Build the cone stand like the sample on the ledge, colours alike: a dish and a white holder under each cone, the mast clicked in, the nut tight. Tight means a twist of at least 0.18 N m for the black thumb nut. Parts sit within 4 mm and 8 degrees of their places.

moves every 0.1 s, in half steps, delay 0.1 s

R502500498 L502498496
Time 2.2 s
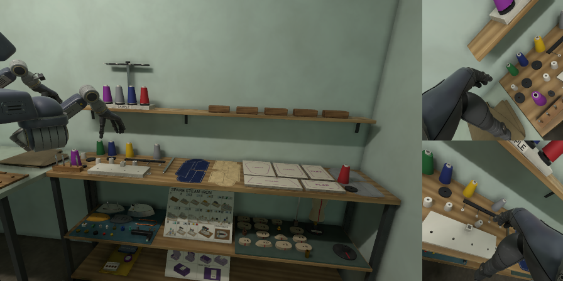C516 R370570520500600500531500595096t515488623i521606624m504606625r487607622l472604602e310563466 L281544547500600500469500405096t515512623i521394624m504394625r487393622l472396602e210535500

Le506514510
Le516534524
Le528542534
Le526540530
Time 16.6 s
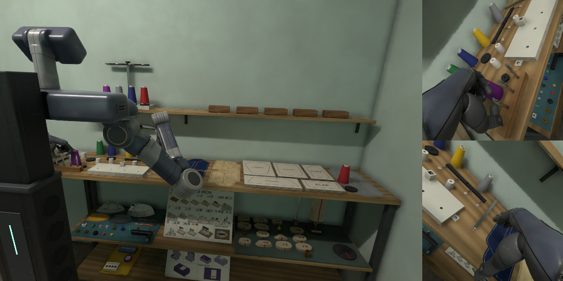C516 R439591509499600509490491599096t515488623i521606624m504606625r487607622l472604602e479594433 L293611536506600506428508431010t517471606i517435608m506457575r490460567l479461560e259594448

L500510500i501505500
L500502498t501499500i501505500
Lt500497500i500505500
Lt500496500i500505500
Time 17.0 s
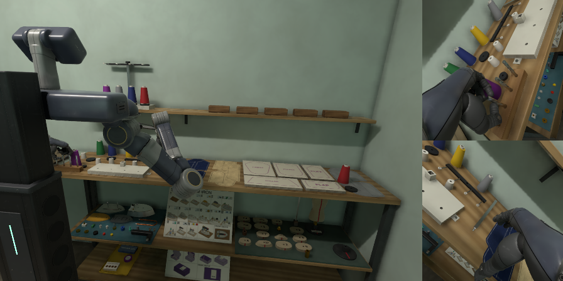C516 R439591509499600509490491599096t515488623i521606624m504606625r487607622l472604602e479594433 L293614536506600505428508431005t517469606i519441608m506457574r490460567l479461560e261596448

Lt500496500i500505500
Lt500497500i501506500
Lt500499500i500502499
Lt501500499i501502498m500500499r500500499l500500499
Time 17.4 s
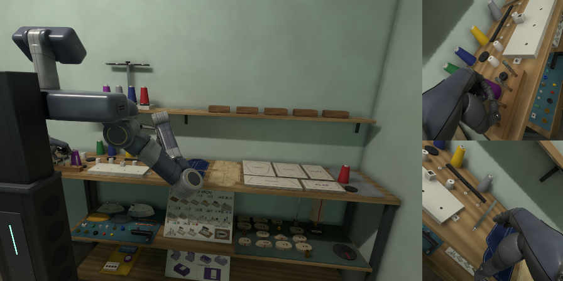C516 R439591509499600509490491599096t515488623i521606624m504606625r487607622l472604602e479594433 L293614536506600505428508431000t517465607i519446609m506457574r490460567l479461560e261596448

Lt501497497i501504496m500500497r500500497l500500497
Lt501495496i501506496l501500497
Li501505497m500500497r500500497
Lt500494498i501506498m500500497r500500497l501499497
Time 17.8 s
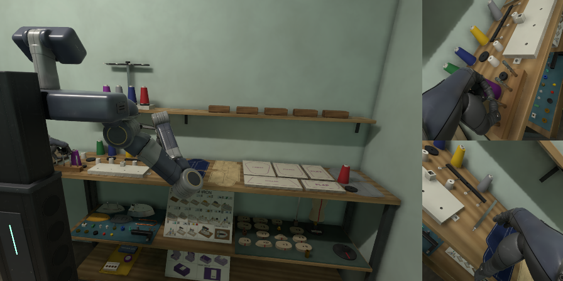C516 R439591509499600509490491599096t515488623i521606624m504606625r487607622l472604602e479594433 L293614536506600505428508431000t518465605i519446607m506457572r490460564l478461558e261596448

Lm500500497r500500497
Lm500500497r500500497
Lm500500497r500500497l500500498
hold
Lt501494497m500500497r500499497l500500498
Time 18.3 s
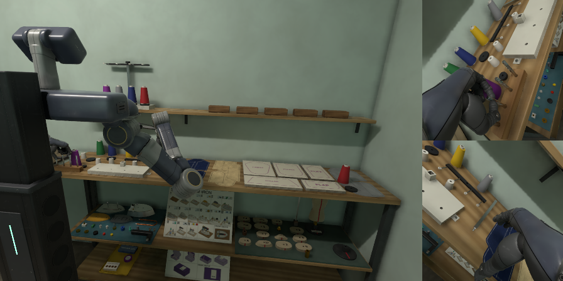C516 R439591509499600509490491599096t515488623i521606624m504606625r487607622l472604602e479594433 L293614536506600505428508431000t517465606i519447608m506457567r490460560l479460554e261596448

Ll501501500
Lm500500498
hold
Ll501501501
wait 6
L500476498
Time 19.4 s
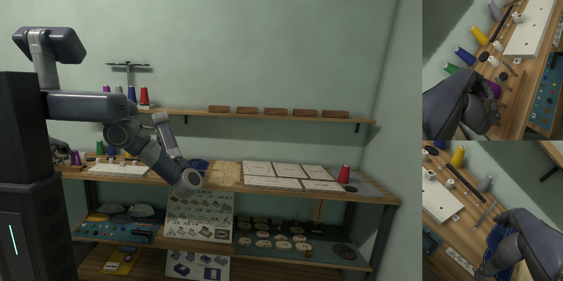C516 R439591509499600509490491599096t515488623i521606624m504606625r487607622l472604602e479594433 L293614536506600505428508431000t517465606i519447608m506457564r490459558l479461554e261596448

L502454496
L514446488e480474510
L530450478498498500500
L556462466498496500500
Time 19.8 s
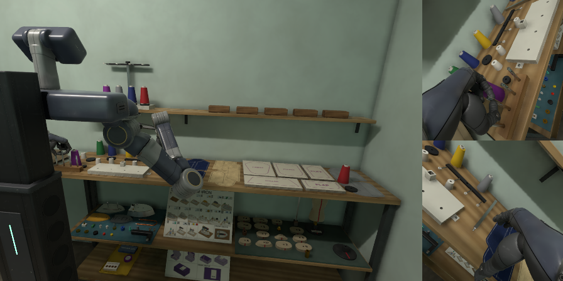C516 R439591509499600509490491599096t515488623i521606624m504606625r487607622l472604602e479594433 L294606535505600506428508431000t517465606i519447608m506457564r490459558l479461554e258592449

L584476463498496500500
L600486469498496500500e506504520
L606492479500496500500e506500538
L608496487500496500500e508500554
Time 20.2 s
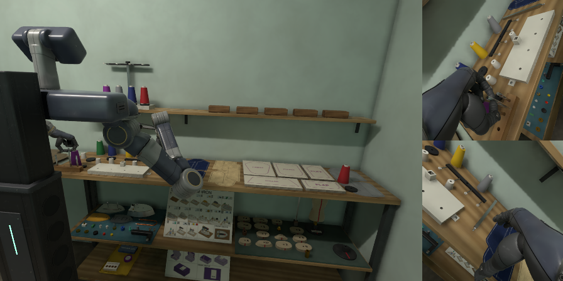C516 R439591509499600509490491599096t515488623i521606624m504606625r487607622l472604602e479594433 L311600528505600504430506429000t517465606i519447608m506457564r490459558l479461554e258592452

L608498493500494498500e513498568
L608498497
L608500497500496500500
L606502499500494500500
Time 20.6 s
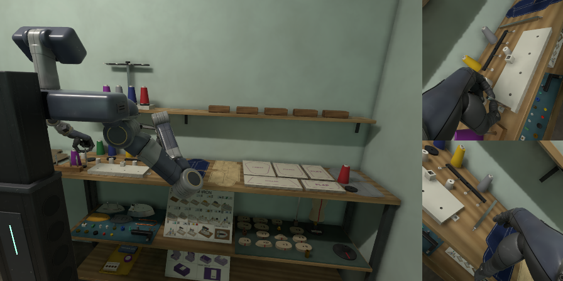C516 R439591509499600509490491599096t515488623i521606624m504606625r487607622l472604602e479594433 L332600527505600504432507427000t517465606i519447608m506457564r490459558l479461554e261591467

L608504499502494498500
L608506501502494498500
L606506501e571488587
L606508501502496500500e579486579
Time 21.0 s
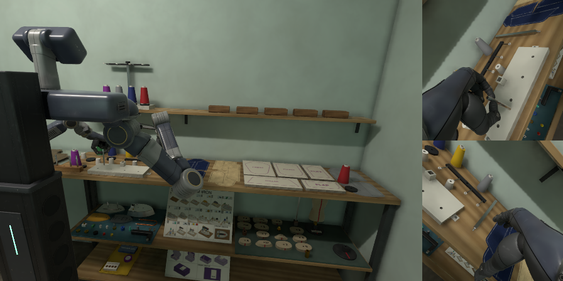C516 R439591509499600509490491599096t515488623i521606624m504606625r487607622l472604602e479594433 L358601527505600505436507424000t517465606i519447608m506457564r490459558l479461554e273590487

L606510501502494500500e587488569
L606512499e592488559
L606514499502496498500e594490549
L604518501502494498500e594492537
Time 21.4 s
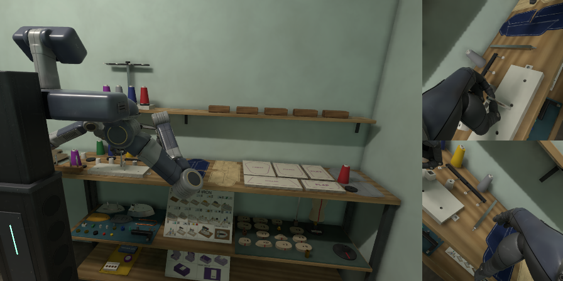C516 R439591509499600509490491599096t515488623i521606624m504606625r487607622l472604602e479594433 L382603528504600506438507422000t517465606i519447608m506457564r490459558l479461554e292587503

L596522501e586494525
L558516500500498498500
hold
hold
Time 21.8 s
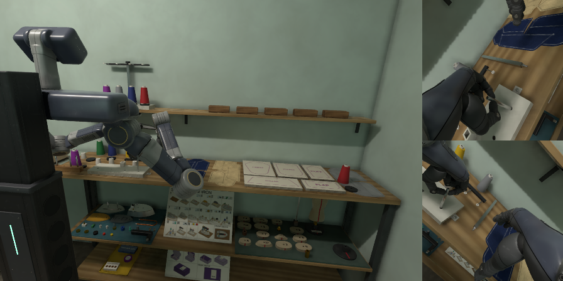C516 R440591509499600509490491599096t515488623i521606624m504606625r487607622l472604602e479594433 L401608528504600506440507420000t517465606i519447608m506457564r490459558l479461554e309585509

hold
L498500498
hold
hold
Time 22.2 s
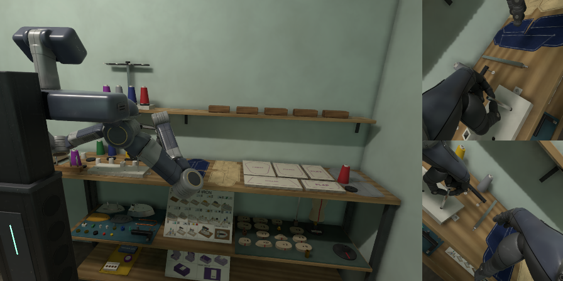C516 R439591509499600509490491599096t515488623i521606624m504606625r487607622l472604602e479594433 L401608528505600506441508420000t517465606i519447608m506457564r490459558l479461554e309586509

L498500498
hold
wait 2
L496500500
L494502502498500498500
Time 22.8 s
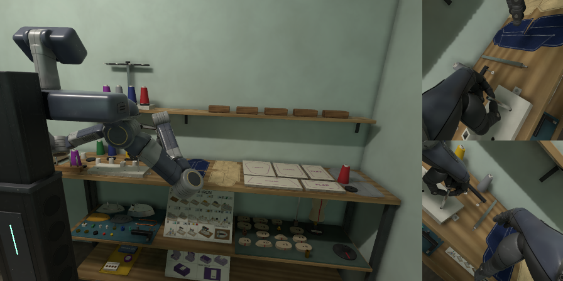C516 R439591509499600509490491599096t515488623i521606624m504606625r487607622l472604602e479594433 L401608528505600506441508420000t517465606i519447608m506457564r490459558l479461554e309586509

L494502502496500498500
L496504502
L498504500
L498504498
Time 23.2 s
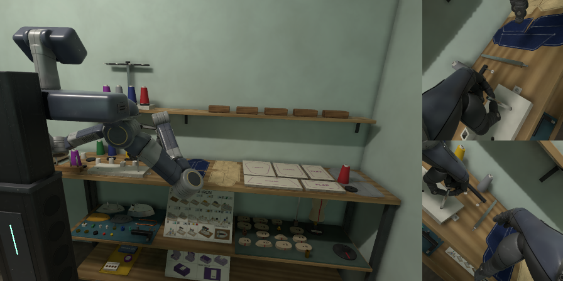C516 R439591509499600509490491599096t515488623i521606624m504606625r487607622l472604602e479594433 L401609529506600504441507420000t517465606i519447608m506457564r490459558l479461554e308586508

L498506498
L498508498
L498510498
L498510498
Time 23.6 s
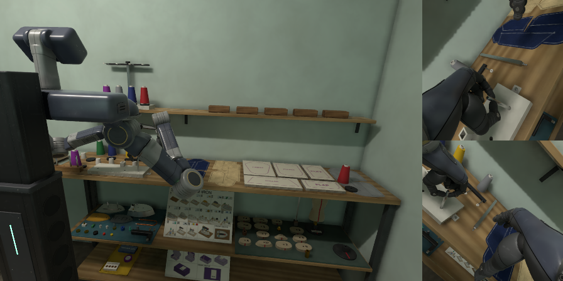C516 R439591509499600509490491599096t515488623i521606624m504606625r487607622l472604602e479594433 L401611529506600504441507420000t517465606i519447608m506457564r490459558l479461554e307587507

L498510498
L498510498
L498510498
hold
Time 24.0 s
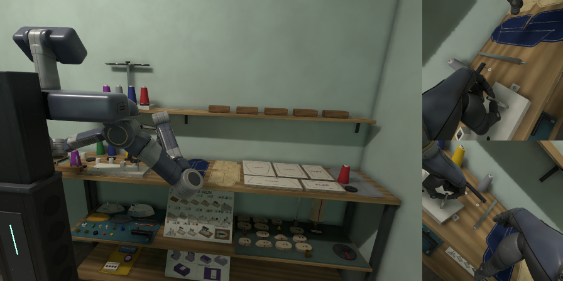C516 R439591509499600509490491599096t515488623i521606624m504606625r487607622l472604602e479594433 L401613529505600504441507420000t517465606i519447608m506457564r490459558l479461554e307589506

hold
L498500498
hold
Lt501496498i501504498l500501500
Lt500499500i500501500l500500501
Lt500501500i500499500l500499500
Lt500503500i500497500l500499500
L498490498t500504501i500496499
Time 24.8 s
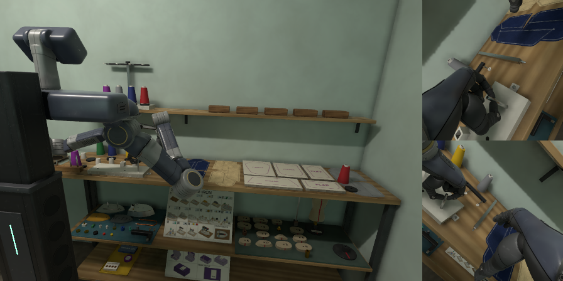C516 R439591509499600509490491599096t515488623i521606624m504606625r487607622l472604602e479594433 L401614529506600504441507420000t517465606i519446609m506457564r490459558l479462554e307589506

L492462498t500506502i499493500m500500501r500500501l501500501
L480440498t499509501i498487500m500500505r500502503l500500503e492472516
L450446500502496500500t500505500i498490500m500500506r500501506e466478508
L420462501502494500500t500502499m500500506l500500503e442494490
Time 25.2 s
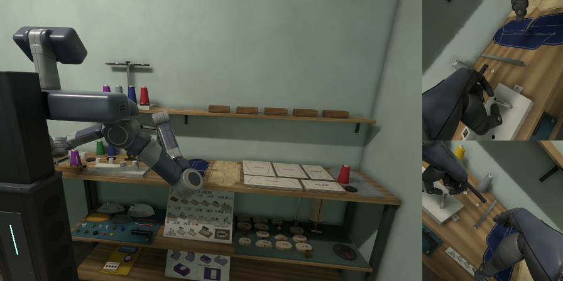C516 R439591509499600509490491599096t515488623i521606624m504606625r487607622l472604602e479594433 L400609529506600504441507420007t517471607i519441608m506457565r490459558l479461554e306586508

L402476503500494500500m500500505l500499503e426508473
L398484503500494500500m500500504r500500502l500500502e420512463
L398490505500494500500r500500502l500500502e420514453
L398494505500494502500e422514445
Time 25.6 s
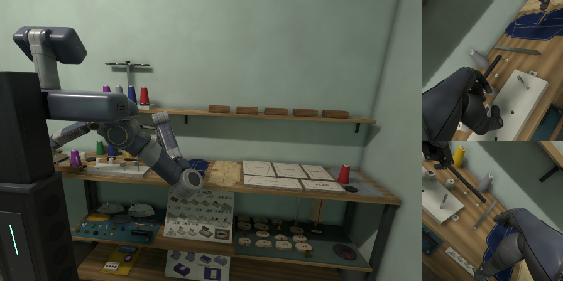C516 R439591509499600509490491599096t515488623i521606624m504606625r487607622l472604602e479594433 L380601530506600506445508417015t517474607i517432608m506457573r490460564l478461558e291587503

L398498505500494502500r500500502e427514437
L398500505500496502500e431514429
L398500505500494502500e437514423
L398502505500494502500e445512420
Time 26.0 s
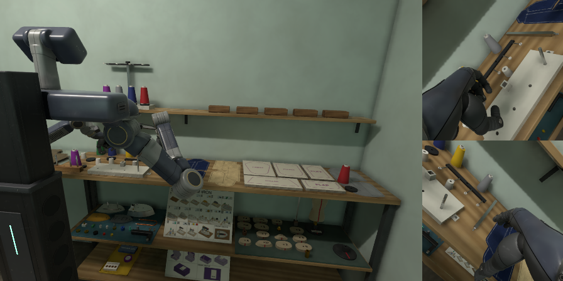C516 R439591509499600509490491599096t515488623i521606624m504606625r487607622l472604602e479594433 L357600531505600506448508415015t517474607i517432608m506457574r491460566l478461559e275590489

L398504505500494500500e453512416
L398506505500494500500e461512414
L398508505500494502500e471510418
L398512507500494502500e481510420
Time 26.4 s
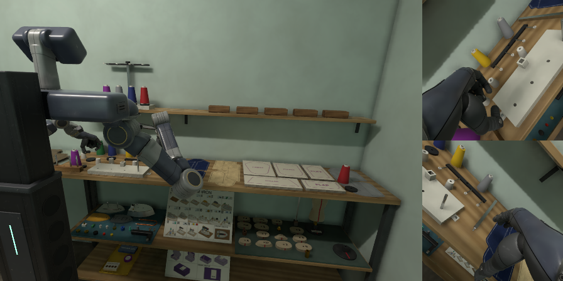C516 R439591509499600509490491599096t515488623i521606624m504606625r487607622l472604602e479594433 L335601533505600507452508413015t517474607i517432608m506457574r491460566l478461559e264593470

L402520507500494500500e489512424
L416524505500494500500e495510438
L452514502
hold
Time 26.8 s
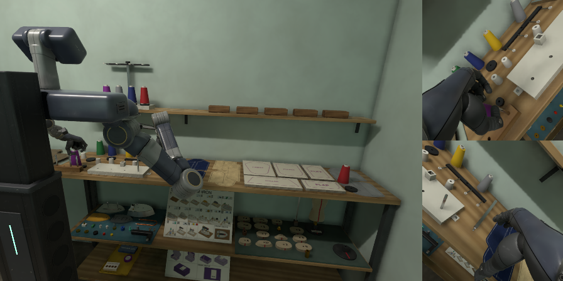C516 R439591509499600509490491599096t515488623i521606624m504606625r487607622l472604602e479594433 L316605534504600507455508411015t517474607i517432608m506457574r491460566l478461559e261596453

hold
hold
hold
L504520498500500502500t500495500i500505500
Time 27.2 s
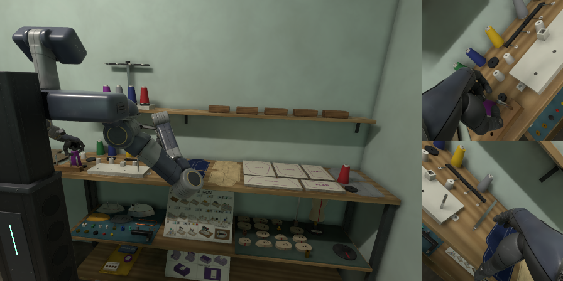C516 R439591509499600509490491599096t515488623i521606624m504606625r487607622l472604602e479594433 L312606534504600507456508411015t517474607i517432608m506457574r491460566l478461559e261596452

L506538498
L506536498i501505500
L502524500t500498500i501505500
L500512500i501505500
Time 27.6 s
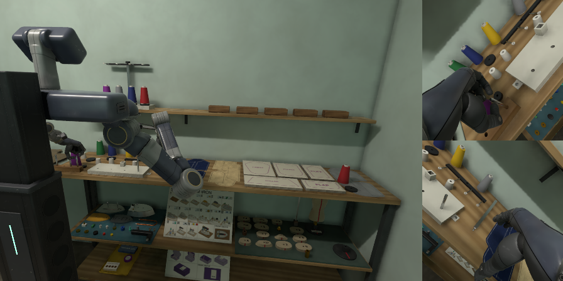C516 R439591509499600509490491599096t515488623i521606624m504606625r487607622l472604602e479594433 L313612534503600507456507411008t517470607i518437608m506457574r491460566l478461559e264599450

Lt500498500i500505500
Lt500497500i500505500
Lt500496500i500505500
Lt500496500i501505500
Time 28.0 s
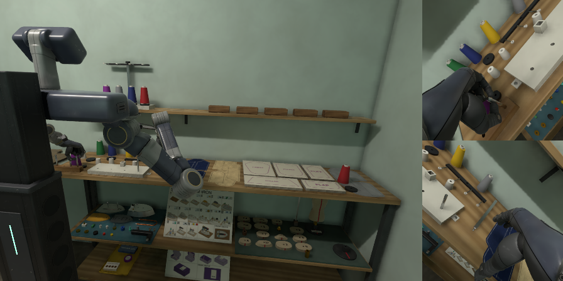C516 R439591509499600509490491599096t515488623i521606624m504606625r487607622l472604602e479594433 L313614535503600507456507411004t517468607i518442608m506457574r491460566l478461559e265600449

Li501505499
Lt500501499i500502499
Lt501498497i501503497m500500499r500499498l501500499
Lt501495496i501505496m500500497r500500497l501500497
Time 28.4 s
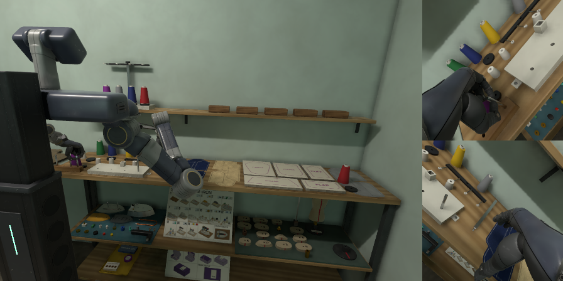C516 R439591509499600509490491599096t515488623i521606624m504606625r487607622l472604602e479594433 L313614535503600507456507411000t517466607i519446609m506457574r491460566l478461559e265600449

Lt501494497
Lt501494498i501506498m500500497r500500497
Lm500500497r500500497l501500497
Lm500500497
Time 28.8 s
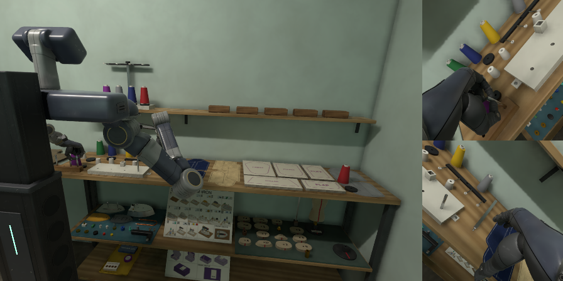C516 R439591509499600509490491599096t515488623i521606624m504606625r487607622l472604602e479594433 L313614535503600507456507411000t518465606i519447607m506457571r491460563l479461557e265600449

Lt501493497m500500497r500500497
Lm500500497r499500497l500500498
hold
Lm500500497r499499498l500499498
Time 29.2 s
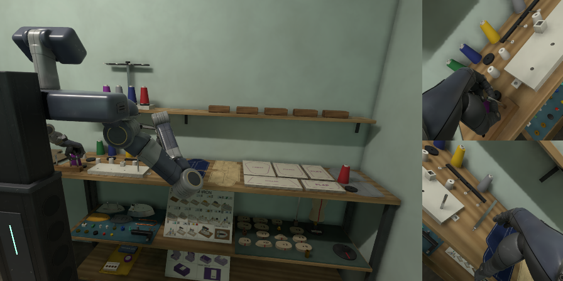C516 R439591509499600509490491599096t515488623i521606624m504606625r487607622l472604602e479594433 L313614535503600507456507411000t518465606i520447608m506457567r491460560l480461554e265600449

Li500506496l501501501
Lr500499499l501501501
hold
hold
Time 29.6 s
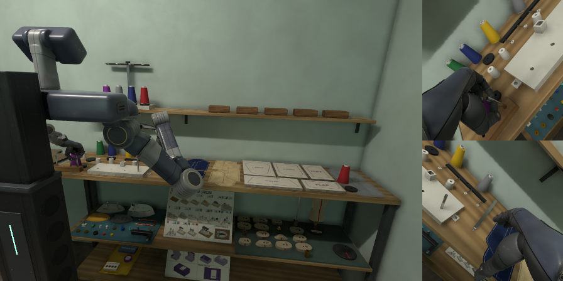C516 R439591509499600509490491599096t515488623i521606624m504606625r487607622l472604602e479594433 L313614535503600507456507411000t518465606i519447608m507457564r490460558l479461553e265600449

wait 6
L500478498
L502456498
L512446498502502500500
L526448496502504500500
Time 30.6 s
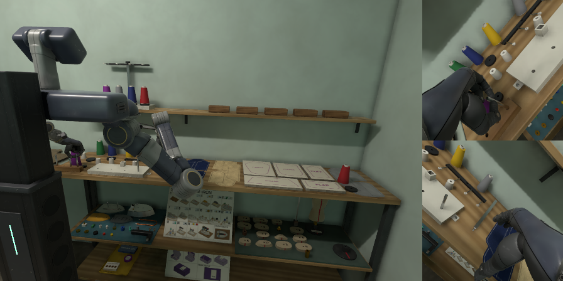C516 R439591509499600509490491599096t515488623i521606624m504606625r487607622l472604602e479594433 L313610535503600507456507411000t518465606i519447608m507457564r490460558l479461554e263598452

L554460494500504500500e490472558
L582472495500506500500e499476572
L596486493500508500500e515484580
L602494493500508500500e527490582
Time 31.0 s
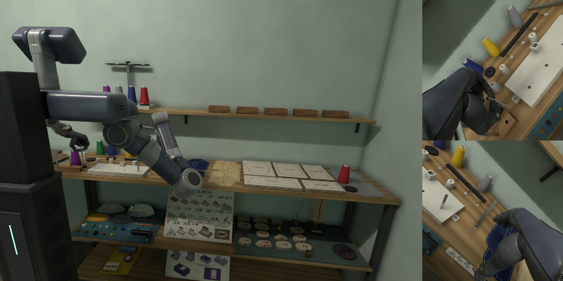C516 R439591509499600509490491599096t515488623i521606624m504606625r487607622l472604602e479594433 L325600534503600507453508412000t518465606i519447608m507457564r490460558l479461554e261592464

L602500493500506500500e535490582
L600504493500506500500e543492578
L600506493500508500500e551494574
L600508493500508498500e557494570
